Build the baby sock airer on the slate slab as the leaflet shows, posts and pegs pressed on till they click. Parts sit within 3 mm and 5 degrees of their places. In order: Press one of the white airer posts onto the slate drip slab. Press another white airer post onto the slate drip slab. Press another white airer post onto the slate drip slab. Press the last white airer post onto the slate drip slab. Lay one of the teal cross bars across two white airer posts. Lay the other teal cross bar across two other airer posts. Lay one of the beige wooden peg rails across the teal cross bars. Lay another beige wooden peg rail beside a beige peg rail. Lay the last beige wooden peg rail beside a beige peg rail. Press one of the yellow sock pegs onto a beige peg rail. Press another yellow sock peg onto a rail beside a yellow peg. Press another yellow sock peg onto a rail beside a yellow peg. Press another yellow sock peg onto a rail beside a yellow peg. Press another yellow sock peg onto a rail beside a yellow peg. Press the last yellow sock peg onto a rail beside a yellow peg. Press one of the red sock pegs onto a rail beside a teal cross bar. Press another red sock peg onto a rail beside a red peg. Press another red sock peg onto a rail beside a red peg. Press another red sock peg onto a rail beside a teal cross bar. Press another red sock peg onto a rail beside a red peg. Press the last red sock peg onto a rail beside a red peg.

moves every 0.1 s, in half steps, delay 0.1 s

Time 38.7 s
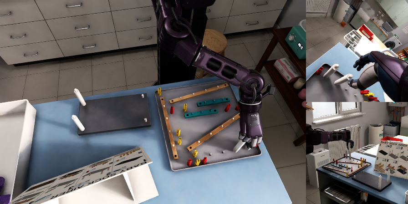C558 R572671321501600497513497401032t513517604i520561605m505561605r492534555l482533550e511613380

hold
hold
hold
R498498504
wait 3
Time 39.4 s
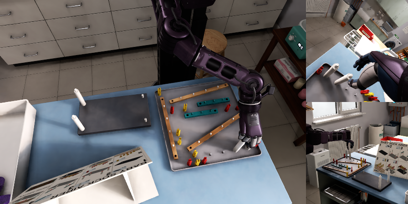C558 R572671321501600497513497401032t513517604i520561605m505561605r492534555l482533550e511613380

R501528503t500505500i500495500m500495500
R499554502499500502500
R498562504i500495500m500495500
R501544503t500504500i500495500m500495500
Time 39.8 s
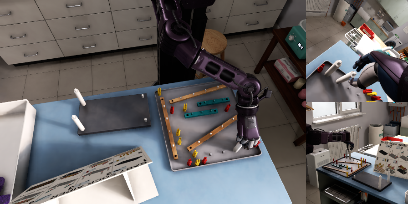C558 R571679321500600498513498401022t513521604i520556605m505556605r492534555l482533550e513618381

R501522503t500504500i500495500m500495500
Rt500504500i500495500m500495500
Rt500504500i500495500m500495500
Rt500502500i500495500m500495500
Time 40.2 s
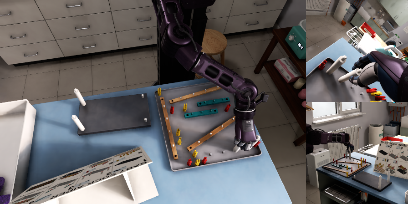C558 R571682321500600497513497401014t513525605i520551606m505551606r492534555l482533550e513620382

Ri499499499m500499499
Rt500507498i499498499m500498498l500500499
Rt501513496i499496498m500497497r500500498l500500498
R501490503t501513496i499495498m500495498l501500498
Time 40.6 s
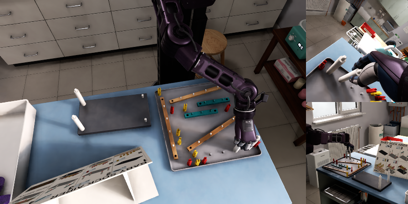C558 R571682321500600497513497401012t513526604i520550605m505550605r492534555l482533549e513620382

R501474503i499494498m500494498r500500497l501500498e496480494
R497450503l501500498e485466490
R489428506r500500498l500500498e469456487
R469416513r500500498l500500498e443452486
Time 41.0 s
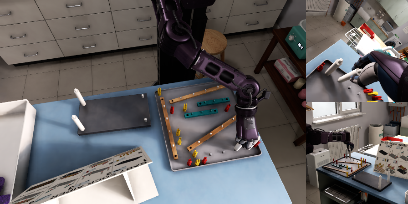C558 R570674322500600497513497401011t513526604i520550605m506550605r492534552l483533547e510614380

R439416523e413448486
R411432533r500500498l500500498e388454493
R394452539e376462503
R386470542e375472514
